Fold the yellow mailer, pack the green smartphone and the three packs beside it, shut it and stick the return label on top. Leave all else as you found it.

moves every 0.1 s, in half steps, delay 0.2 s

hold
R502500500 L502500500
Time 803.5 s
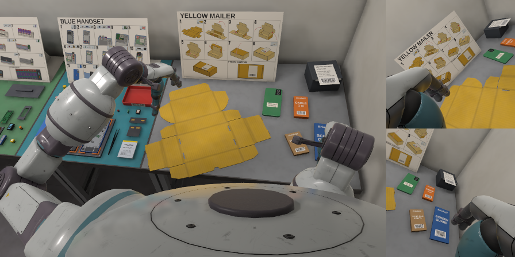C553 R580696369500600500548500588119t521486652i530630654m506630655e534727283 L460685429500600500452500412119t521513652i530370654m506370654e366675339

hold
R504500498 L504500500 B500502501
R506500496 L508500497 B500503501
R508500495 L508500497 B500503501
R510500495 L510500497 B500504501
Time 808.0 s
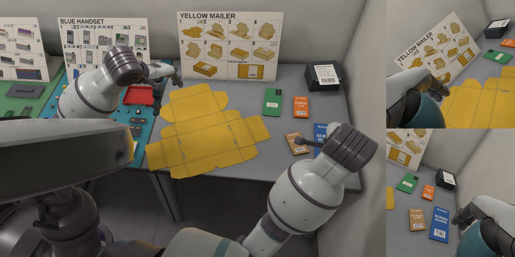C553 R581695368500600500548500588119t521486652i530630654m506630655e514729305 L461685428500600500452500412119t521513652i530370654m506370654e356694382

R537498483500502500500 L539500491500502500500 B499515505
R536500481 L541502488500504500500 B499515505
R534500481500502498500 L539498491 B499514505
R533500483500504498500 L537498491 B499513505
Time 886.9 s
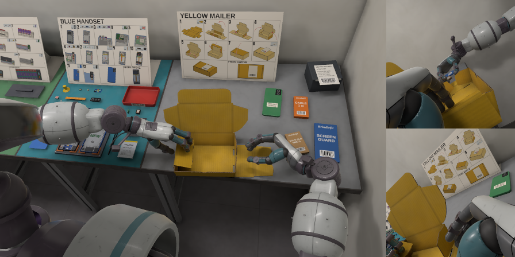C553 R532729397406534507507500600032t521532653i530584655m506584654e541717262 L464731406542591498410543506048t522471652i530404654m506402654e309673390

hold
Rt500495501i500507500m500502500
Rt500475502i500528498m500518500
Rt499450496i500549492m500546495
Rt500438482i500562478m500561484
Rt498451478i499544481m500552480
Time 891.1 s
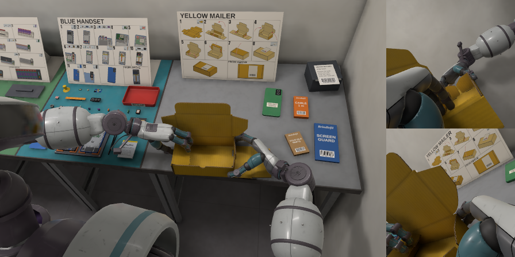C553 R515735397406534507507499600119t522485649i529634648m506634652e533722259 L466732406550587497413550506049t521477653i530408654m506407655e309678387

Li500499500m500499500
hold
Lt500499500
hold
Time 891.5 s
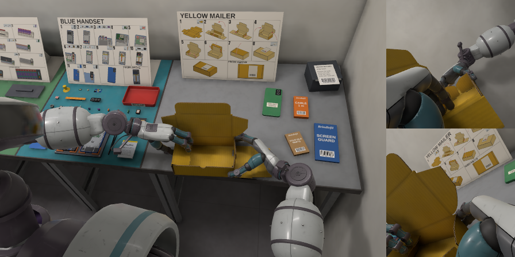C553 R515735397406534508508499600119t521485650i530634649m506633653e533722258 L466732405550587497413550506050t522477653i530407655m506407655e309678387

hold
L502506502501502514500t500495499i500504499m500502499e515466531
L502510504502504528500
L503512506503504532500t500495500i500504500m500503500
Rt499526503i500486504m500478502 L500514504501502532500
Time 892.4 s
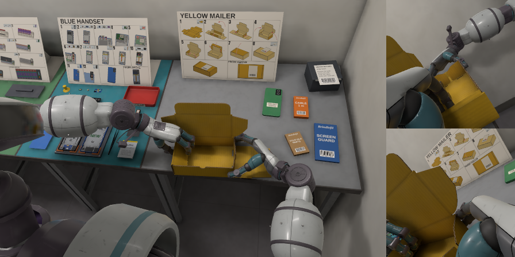C553 R515735397406534508508499600119t521486650i530635649m506634653e532722258 L465735406523597498403523509041t522472653i530410654m506409654e318667398

L498506502502500520500t500497500i500504500m500503500
L498504500501500516500i500504500m500503500
L496502500501500512500t500497499i500504499
Ri500486504m499476503 L498500500501502510500t500497499i500504499m500503499
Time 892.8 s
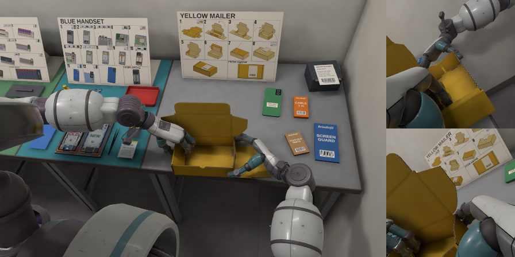C553 R515735397406534507507499600119t522486650i530635649m506634653e533722258 L464736406508600499401508509035t522468653i530413654m506412654e324664402

L500500500501500508500t500497499i500504499m500503499
L500500500501500506500t500497500i500505500
L498500500i500504500
Lm500502500
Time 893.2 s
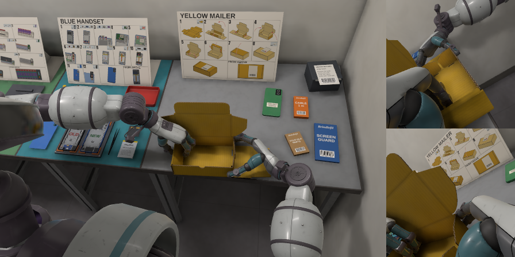C553 R514735397406534507507499600119t522487651i530636648m506635654e533722258 L463736406502600500400502509030t522464652i530415654m506414654e326663404

L496500500499500494500t500498500i500505499m500503500
Rt497520502i500487504m499476503 L496498500499500486500m500503500
Rt496517501i500489504m499475503 L494498501498500482500t500498500i500505499m500503500
Rt495516501 L494498501498500482500t500497499i500505499m500504499
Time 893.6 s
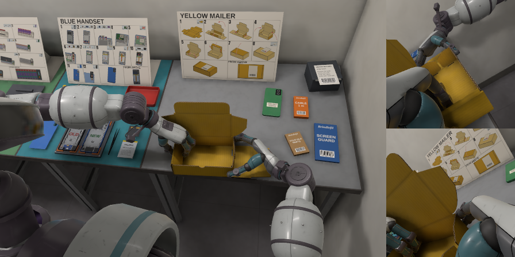C553 R514735397406534506507499600119t523487651i530637648m506636654e533722259 L463736406504600500401504510026t522462652i530416654m506416654e324664402

Rt495515501i500490504m499476503 L496500500499500488500t500496499i500506499
Rt495514501 Lt500495499i500506499m500504499
Rt495512500i501491503m499477503 Li500506499
Rt494511500m499479503 Lt500494499i500506499m500503500
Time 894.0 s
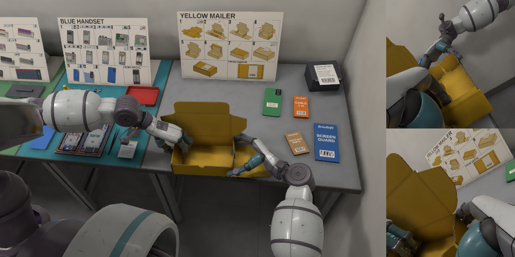C553 R514735397406534507507499600119t523487651i530638648m506636654e533722259 L463736406514599499401514510021t522460652i530419654m506418654e320665400

Rt494509500i501493502m499481503 Lt500493498i500507498m500503499
Rt495519502i500487504m499474503 Lt500492497i500507498m500504499
Rt496522502i500486504m499473502 Lt500491497i500507498
Ri500486504 L500498502t500491498m500503500
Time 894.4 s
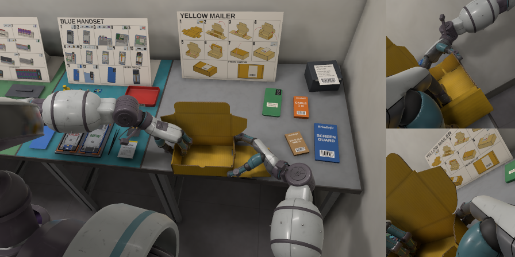C553 R514735397406534507508499600119t521487650i531637648m507636654e533722258 L463736406514599499401514510015t523457651i530422654m506421653e320665400

Rt497523502m499473502 Li499507498
Lt500490497i499508498m501504499
Lt500488496i500510497m501505498
L502500500t500487496i500510497
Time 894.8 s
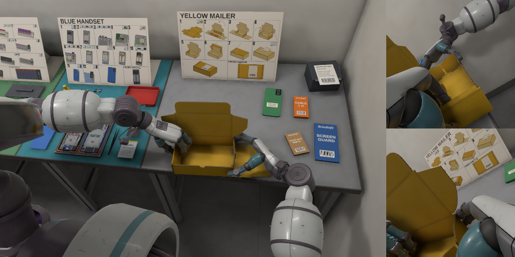C553 R515735397406534508508499600119t521487650i530636648m506635654e533722258 L463736407514599499401514510013t523456652i530423654m506422654e319665400

L500500500500500498500t500486495i500510497m500505498
L500498500499500492500t500485495i499511497
L498498500499500488500t501484495
L496500500499500486500t501483494i500512496m500506498
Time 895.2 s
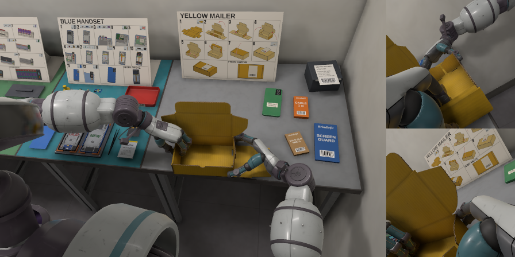C553 R515735397406534508508499600119t521487650i530636648m507635654e533722258 L463735406515599499402515510011t523455651i530424654m506423653e318665399

L496500500499500484500
L498498500499500484500t501482494i500514495m500507498
Ri501487504m499472503 L498498500499500488500
Lt501481493i499516495m500508497
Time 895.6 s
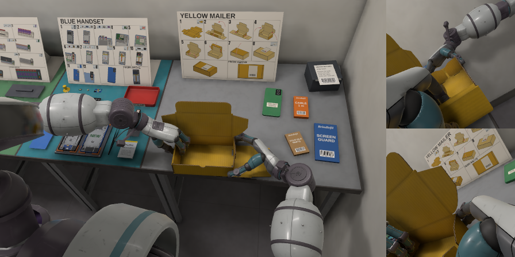C553 R515735397406534508508499600119t521487651i530636648m507635654e533722258 L462735407525597498404525509010t523454651i530424654m506423654e314667396

R498502500 Lt502480492i499516494m501509496
hold
Rt496517501i501489504m499475503 Lt502478492i500517494
Rt496513501i501491503m499477503
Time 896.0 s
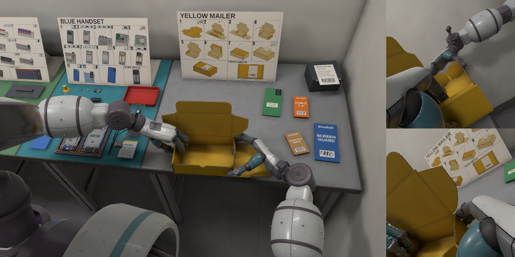C553 R515735397406534507508499600119t522488651i530637648m507636654e533722258 L462735407529596498405529509009t522454651i529424654m506424654e313668395

Rt496512501i501492503 L502500500498500496500t503477491i500518493m500509496
Rt496511500i501492503 L500500500499500494500
Rt496510500i501493503m499476503 L500500498499500494500t503476490i499519493m500510496
L500498498499500494500t503475489i499520492m500510495
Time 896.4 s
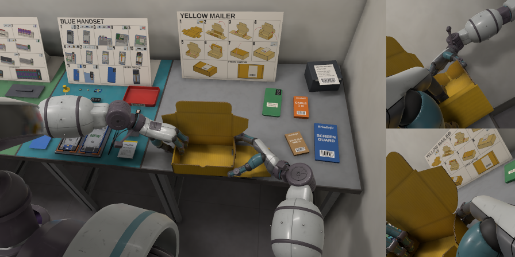C553 R515735397406534507507499600119t521487651i530638648m507637654e533722258 L462735407530595497405530509009t522454651i530425654m506424654e313668394

Rt497519502i501487504m499472503 L500498500499500494500
Rt497521502i501486504m499472502 L500500500499500494500t503474489i500521491m501511495
Rt497522502
Ri501487504
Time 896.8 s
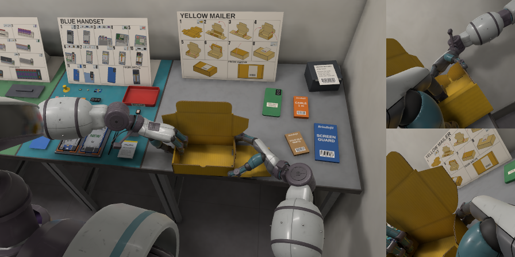C553 R515735397406534508508499600119t521487650i530637648m507635654e533722258 L462735406533594497406533509008t522452651i530425654m506424654e311669393

L502498500
hold
Rt498512502i501493502m499485502
Rt500501500i500499500m500499500
Rt500499500i500501500m500501500
Rt500499500
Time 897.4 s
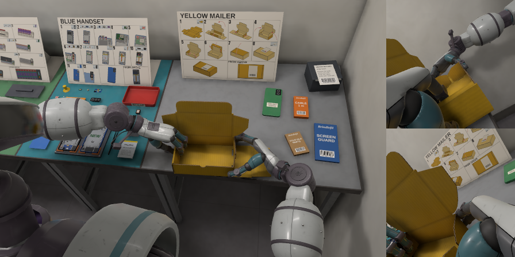C553 R515735397406534508508499600119t521486650i530636648m507636654e533722258 L462735407534594497406534509008t523452651i531425654m507424654e311669393

Rt500500499i500500499m500500499
Rt500500499i500500499m500500499
Rt499496497i500504496m500504497
Rt501489494i500511492m499509492 L500500500
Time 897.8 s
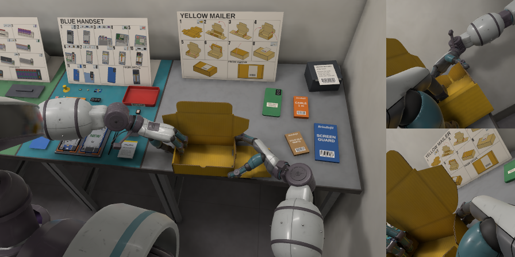C553 R515735397406534507508500600119t522484649i530638647m507637653e533722258 L462735407534594497406534509007t523452651i531425654m507424654e311669393

Rt499489494i500510494m499508492
Rt499493496i499506497m499504495
Rt499498499i499500501m500500499
Ri500498502
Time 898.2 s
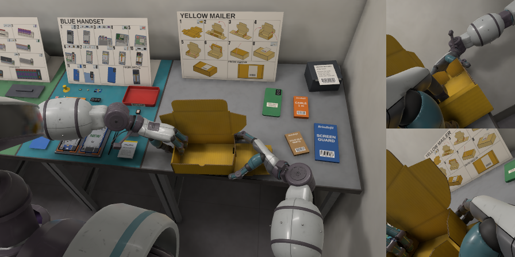C553 R515735397406534507507500600119t521473644i531648640m506645645e533722258 L462735407534594497406534509007t523452651i531425654m507424654e311669393

R508498499
R526496498t501500500i500498502
R540494497i500497502
R544492496i500497502
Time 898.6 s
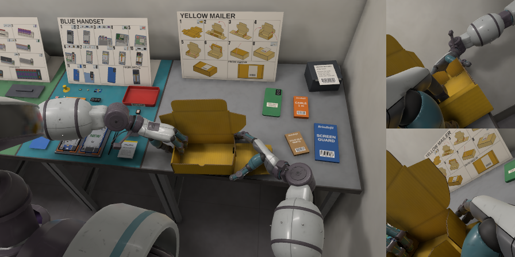C553 R516735397406534507507500600119t521472643i530647642m506645645e534721259 L462735407534594497406534509007t523452651i531425654m507424654e311669393

R534492497
R518496498i500499501
Lt503475490m500511495
hold
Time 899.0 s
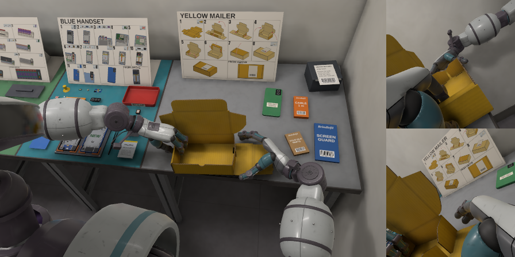C553 R524733396406534507507500600119t522473643i530644644m506645645e537720260 L462735407534594497406534509007t523452651i531425654m507424654e311669393

hold
hold
hold
R498500498
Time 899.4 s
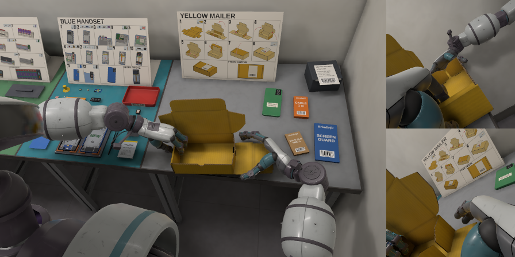C553 R524733396406534507507500600119t522473643i530644645m506645645e537720260 L462735407534594497406534509007t523453651i531425654m506424654e311669393

R498498498
hold
hold
hold
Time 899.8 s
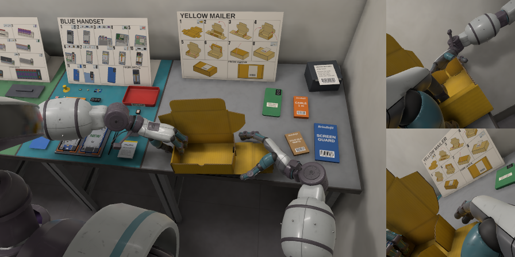C553 R524733396406534507507500600119t522473643i530644645m506645645e537720259 L462735407534594497406534509007t523453651i531425654m506424654e311669393

R525482490499496484500t500502502i500497502m500497502 L502500500501500510500e511484515
R549462482499492468500t500506504i500494504m500493504 L504500500502500520500e524476526
R558452479499492464500t500509506i500491506m500491506 L508498499502500522500
R548460476499490464500t500510506i500489507m500489507 L508502497502500522500
R524458478501488464500i500489506m500489505 L506500499502500522500
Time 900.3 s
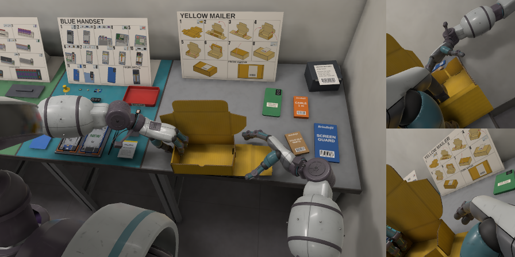C553 R531728394412548504504499600119t522476646i530640647m506640648e547712257 L462735407525597498404525509007t523453651i531426654m506425654e316666397

R500458482501488464500t500506503i500488504m500489503 L504498502502500524500
R478464482503488464500t500507503i500489502m500489501 L504502500502500524500
R464466481503488464500t500509502i500490500m500489500 L506500499504502522500t504474488
R454470482503488466500t500510502i500491500m500489500 L504500502503506514500
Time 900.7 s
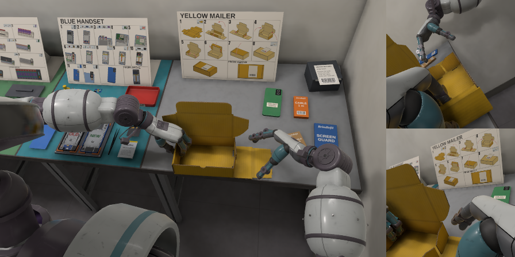C553 R535720389429570497495500600119t521485651i530625655m506626654e557702254 L463736407508600499401508510007t523454652i531427653m506426653e323663402

R446470485503488468500t500509500i500491500m500490500 L504498504500510504500
R427480488503492470500t500509500i500490500m500490500 L502500504498512500500
R407488492504494472500t500510500i500489500m500489500 L502500504500512500500e511490509
R393494495504496474500t500510500i500489500m500489500 L503500506500512500500
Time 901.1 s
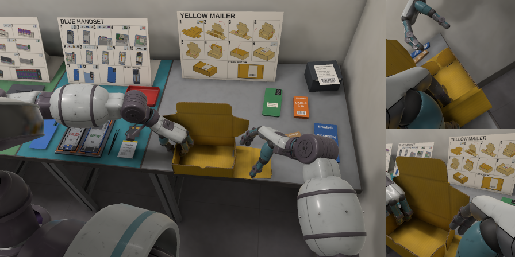C553 R525715385450586493487500599094t521498653i530613655m506613654e562695253 L464736407500600500401500515006t524454652i531427653m506427652e327662405

R389496495504498476500t500511500i500489500m500489500 L502500504500512500500
R385498496506498477500t500510500i500489500m500489500 L502500502500508502500
R383498496506498477500t500510500i500489500m500489500e463546555
R385498496504498478500t500510500i500489500m500489500e454552568
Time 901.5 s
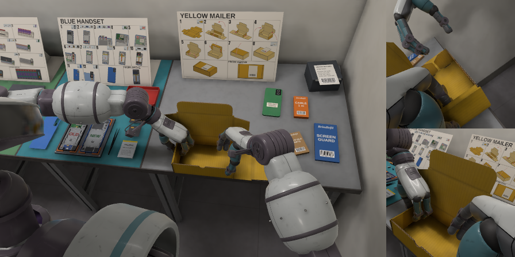C553 R502715384469595495485500599068t521510653i530598655m506599655e560699260 L464736408501600500403501523006t524454652i531427653m506428652e329661406

R391498497504498478500t500510500i500489500m500489500e450552575
R405500498502498482500t500510500i500489500m500489500e450546569 L498500500t503472488i498518493m500506497
R422502501503500488500t500511500i500494500m500495500
R442506503501500494500t500511500i500495500m500495500
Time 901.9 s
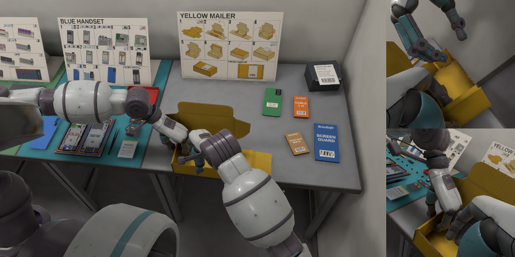C553 R479715383485599498484500599042t521522654i530584655m506585655e549711275 L464736408500600500403500524006t524454651i531427653m506428652e329661406

R456508504500502498500t500511500
R464508505t500507498i500493498m500495499
R464508505500502500500t500501500i500499500m499500500
R464510505t500501500i500501500
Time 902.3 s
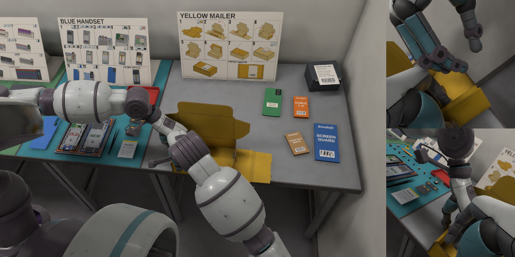C553 R467716384490599499485500599022t522535654i530578655m506577654e541716282 L464736408500600500403500524006t523454651i529427653m506428652e329661406

R464508505500502500500t500507498i500497499m500499499
R478506504t501518495i500490497m501495498 L500500500500500500500
Rt500500501i500502500m500501500
hold
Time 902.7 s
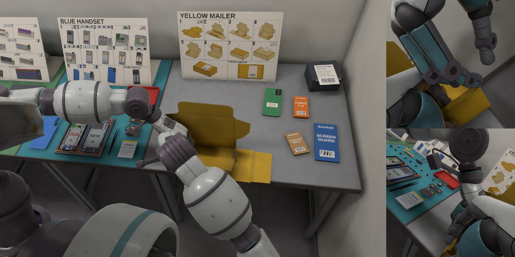C553 R459718385490599499487500599014t522541652i530574654m506576654e536720285 L464736408500600500403500524006t523454651i529427653m506428652e329661406

Rt499491503i500507502
hold
hold
L500502500
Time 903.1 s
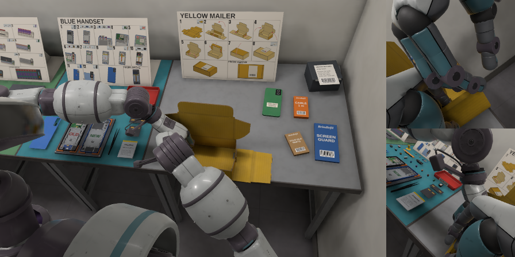C553 R459718385490599499487500599019t521539654i530578655m506578654e536720285 L464736408500600500403500524006t523454651i529427653m506428652e329661406

L498502500
hold
Lt502472488m500506498
hold
hold
